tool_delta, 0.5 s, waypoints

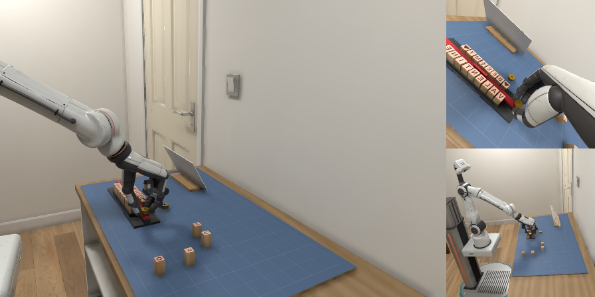R -219 426 904, -1 100 1, 73 0 68, 18, tips 21 47 176, 34 85 177, 9 87 177, -14 59 80, -31 59 73. Base. Camera 489, 1 26 97, 100 -3 0

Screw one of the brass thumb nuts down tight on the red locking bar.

R501500500499499534485t502510497i498495498m500495498r500502499l500500500 B500500500
